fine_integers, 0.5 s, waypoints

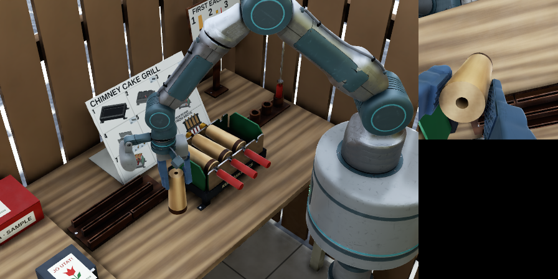R 528 215 220, -3 -1 -100, 80 61 -3, 44. Base. Camera -3 1202 1325, 29 -70 -65, -92 -38 0
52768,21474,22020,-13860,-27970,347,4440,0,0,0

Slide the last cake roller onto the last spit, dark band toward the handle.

49776,3709,31102,-10861,-29252,146,3529,4,-1,-1
